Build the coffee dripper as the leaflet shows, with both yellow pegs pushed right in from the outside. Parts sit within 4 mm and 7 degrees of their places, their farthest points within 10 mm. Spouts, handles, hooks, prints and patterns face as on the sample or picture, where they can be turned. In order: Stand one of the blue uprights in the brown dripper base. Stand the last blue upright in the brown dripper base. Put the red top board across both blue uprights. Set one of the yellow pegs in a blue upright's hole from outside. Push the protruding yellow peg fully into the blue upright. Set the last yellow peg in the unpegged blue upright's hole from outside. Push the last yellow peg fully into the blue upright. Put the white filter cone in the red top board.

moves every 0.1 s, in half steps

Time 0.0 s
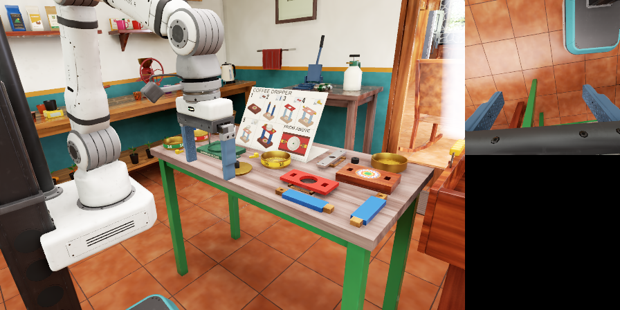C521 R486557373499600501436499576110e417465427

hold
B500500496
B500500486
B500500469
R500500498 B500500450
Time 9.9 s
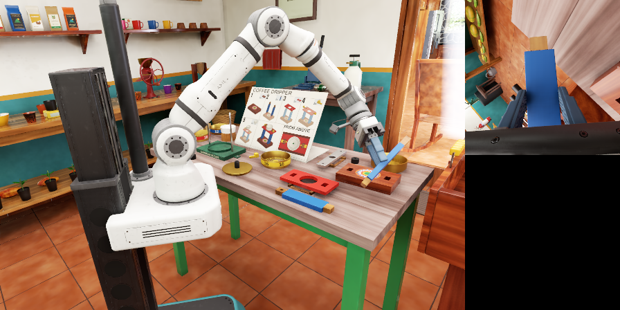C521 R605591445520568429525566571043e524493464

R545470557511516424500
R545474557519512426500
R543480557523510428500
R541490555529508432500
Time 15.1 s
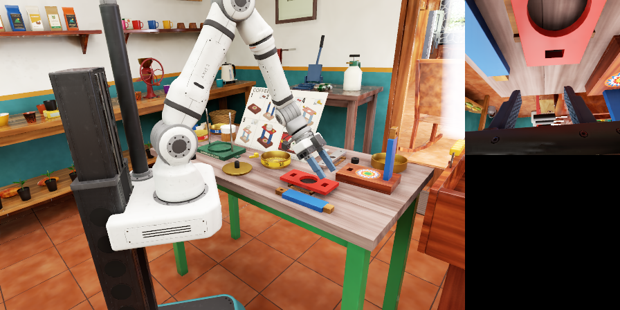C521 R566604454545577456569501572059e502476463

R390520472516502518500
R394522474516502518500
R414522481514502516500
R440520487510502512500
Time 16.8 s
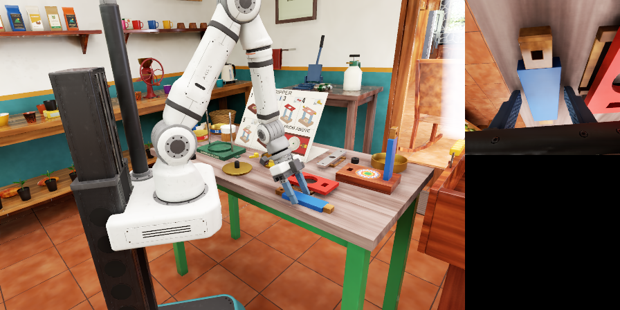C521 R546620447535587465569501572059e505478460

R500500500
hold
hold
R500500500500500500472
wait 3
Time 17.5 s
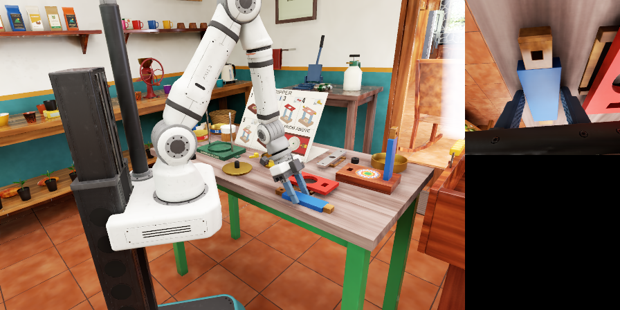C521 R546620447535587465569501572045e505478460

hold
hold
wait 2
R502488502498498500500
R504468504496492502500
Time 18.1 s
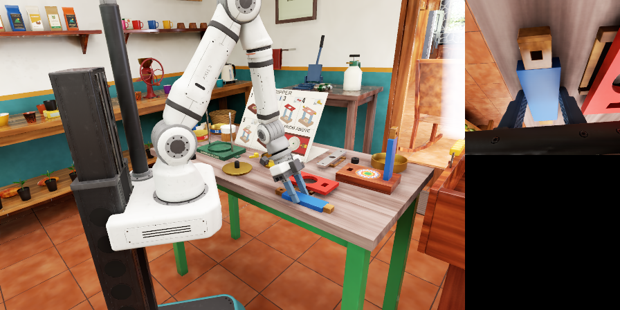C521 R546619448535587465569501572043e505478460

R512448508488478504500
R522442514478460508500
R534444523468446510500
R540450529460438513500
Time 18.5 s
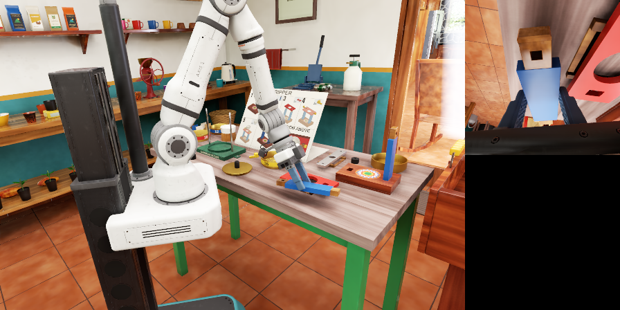C521 R551609450540584463549515586043e496473459

R544456531456434515500
R544460531454434517500
R545464533454436519500
R545464535452438519500
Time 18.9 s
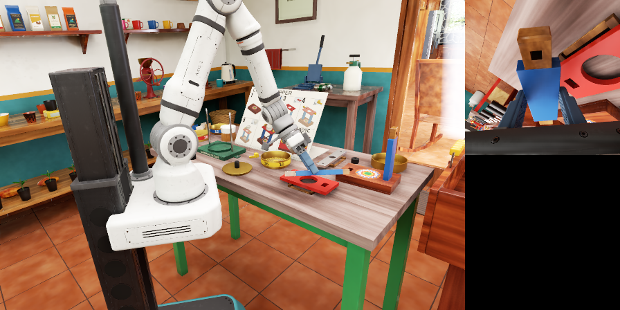C521 R559601456548577458505545589043e494472461

R545468533450438521500
R547468533448440521500
R547470533448442523500
R547470537446444525500
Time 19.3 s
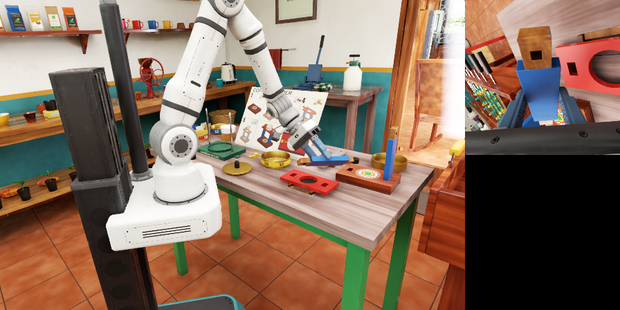C521 R569595463555570454463569562043e495474465

R545472535444446527500
R547472535444448527500
R547472535444448529500
R545474537444450531500
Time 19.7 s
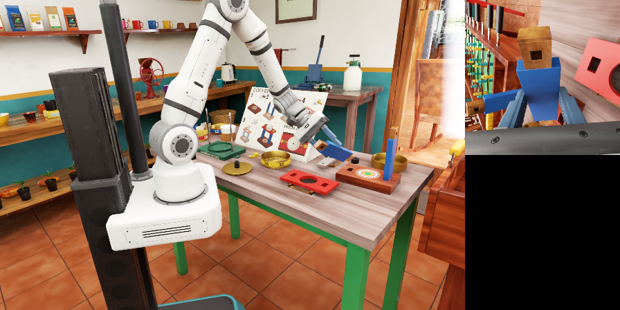C521 R579589470559563450434574514043e498476469

R545476537443452533500
R545476535441454533500
R545478533441454535500
R543482535441456535500
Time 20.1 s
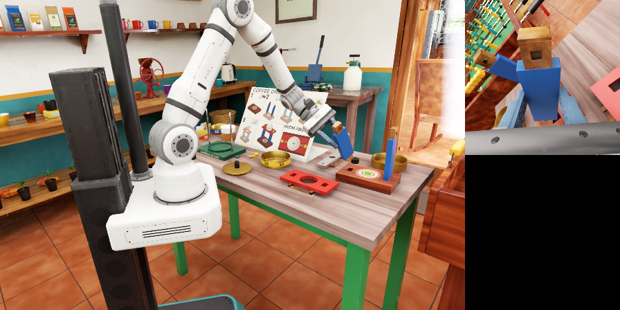C521 R588585477562557446422551464043e502480474

R543486535441458537500
R543490535441460539500
R536500529449466535500
R526514520464474525500
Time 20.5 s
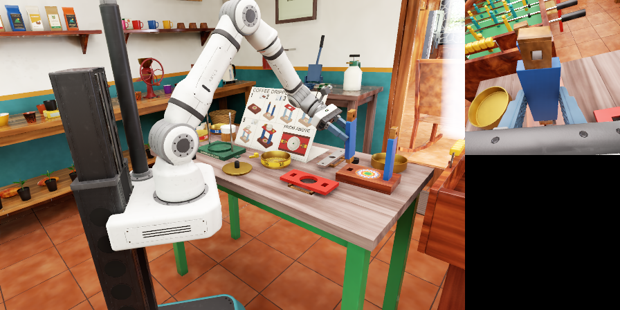C521 R596583484563552442428510431043e507486479

R514520510480484514500
R506514504492494506500
hold
R498498500500500500500
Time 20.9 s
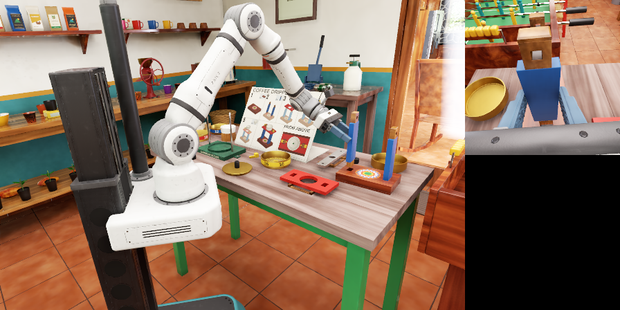C521 R598586485563551442432499426043e509488481

hold
R500500500
R502506498
R502514498498500500500
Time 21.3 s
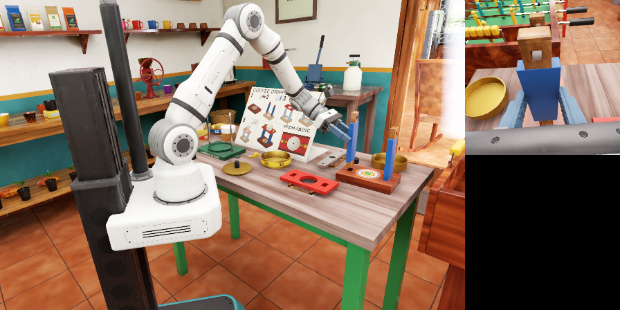C521 R598586485563551442433499426043e509488481

R502520498
R500520500
R500522500
R500528500
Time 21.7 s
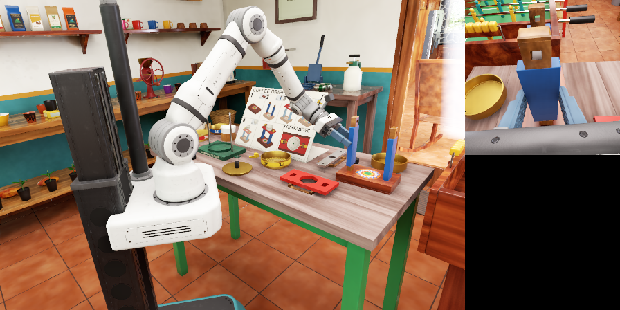C521 R598590485563550441433499426043e511491483

R500532500
R502532498
R502524498
R502516498
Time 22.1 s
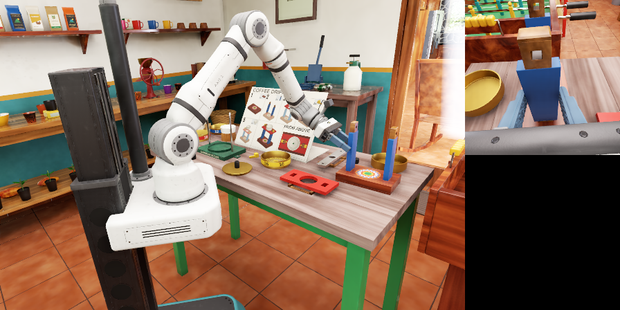C521 R598595485564550441433499426043e513493484

hold
hold
R500500500500500500500
hold
hold
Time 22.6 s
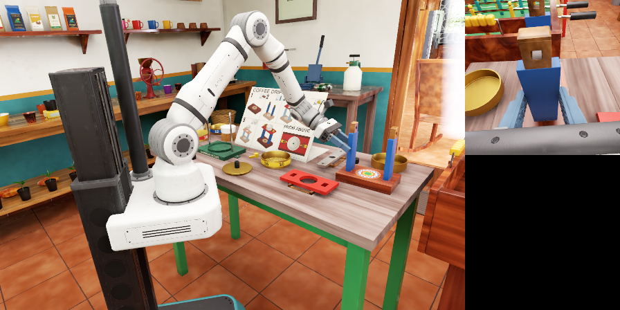C521 R598595485564550441433498426043e513493484

hold
R502500500500500500516
hold
hold
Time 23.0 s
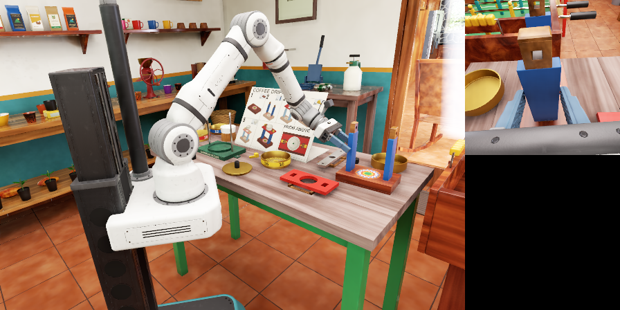C521 R599595485564550441433498426053e513493484

hold
hold
hold
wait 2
R484496508504500504540
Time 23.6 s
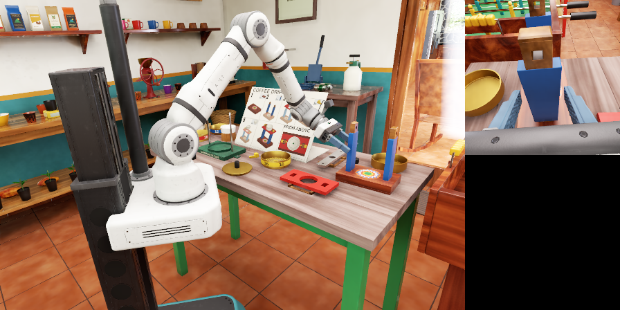C521 R599595485564550441433498426059e514493484

R468494516510502510540
R450498513518502518540
R440506501522502524540
R434516487526502526500
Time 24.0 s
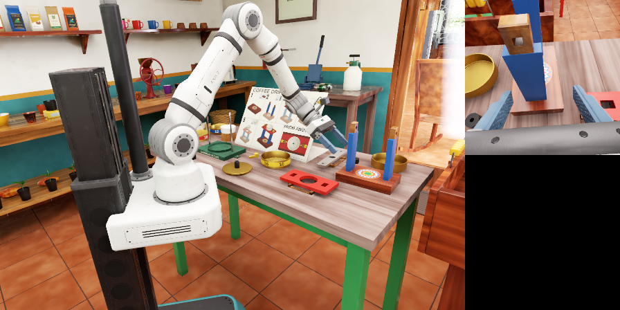C521 R588595487555564447432499427089e508488482

R430524477528504526500
R430530471528504528500
R431532467526502528500
R433532465526502528500
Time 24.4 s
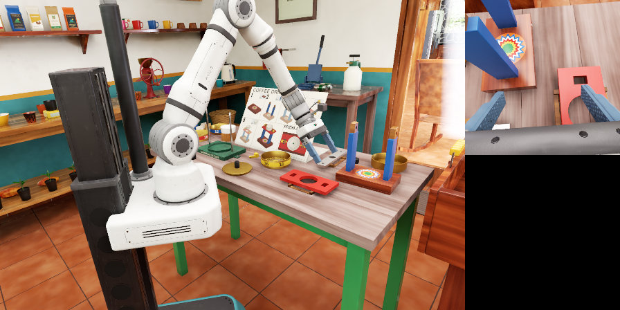C521 R574601481541582460431499428106e502480473

R433532467526502528500
R434532469526504528500
R436530471526504526500
R448524477522502522500
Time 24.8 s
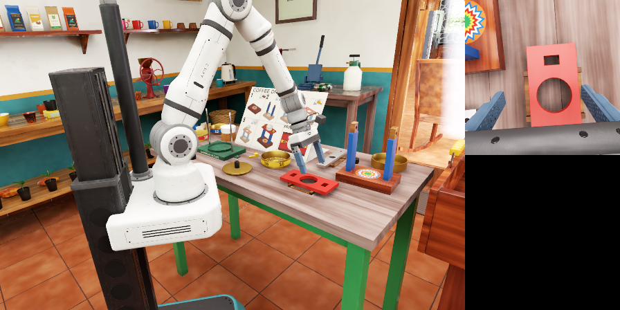C521 R561607475524594475429499430106e500476465

R464518485516500516500
R482510494508500510500
hold
hold
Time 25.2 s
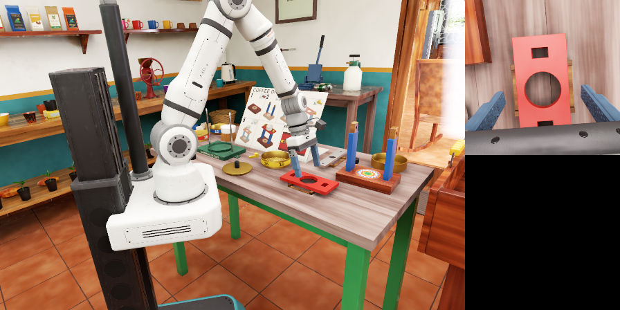C521 R558609474518596480429499430106e499475462

hold
hold
R500518498
R500536498498502500500
R500548498
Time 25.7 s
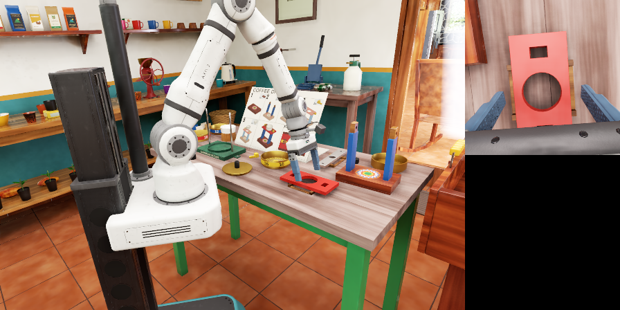C521 R558613474518596479428498430106e502477464

R502542498
R500530498
R500520498
R500510500
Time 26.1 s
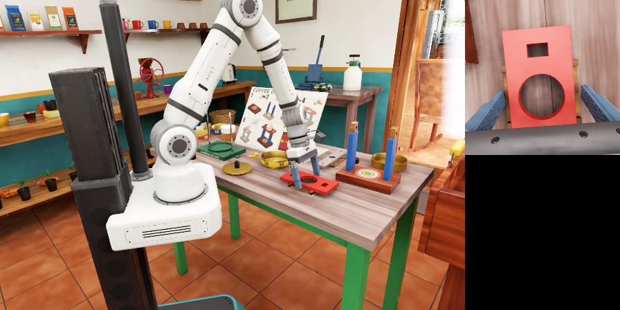C521 R558619473518596479428498430106e507480466

hold
hold
hold
R500500500500500498469
hold
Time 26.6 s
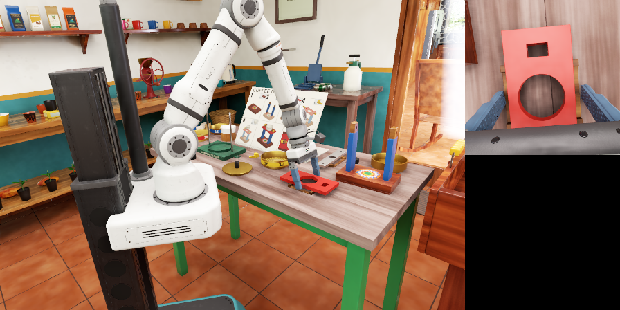C521 R558620473519596479428499430105e507481466

R500500500500500500500
hold
hold
hold
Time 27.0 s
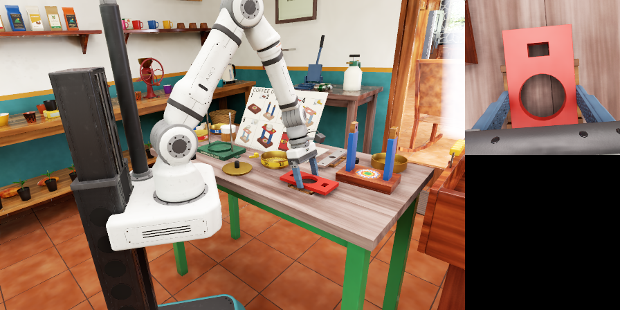C521 R558619473518596479428499430087e507481466

R500484500
R500460500
R502428500
R506402500
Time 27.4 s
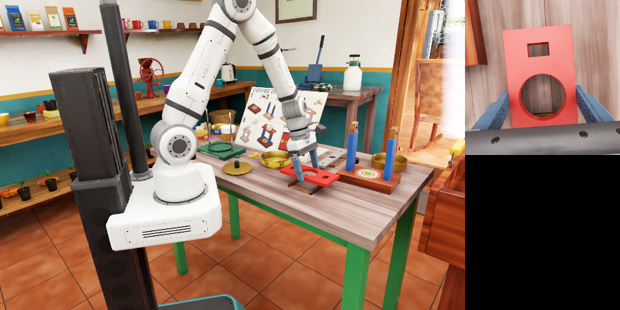C521 R559610473518596479428499430087e502477464

R514388500
R522386498
R530388498
R540392499500498500500
